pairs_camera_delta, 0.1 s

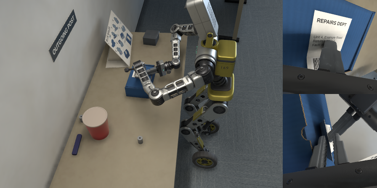R 49 -154 2024, -95 31 0, -22 -68 -70, 13. L -10 -149 2036, 5 16 99, 13 -98 15, 0. Base. Camera 1501, -8 -67 -73

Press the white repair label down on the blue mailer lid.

R: position x=+16 y=-2 z=-2 | L: position x=-1 y=+1 z=+1 rotation rx=-0.1 ry=-0.1 rz=+0.0 | base forward=+0 left=+0 turn_left=+0.0
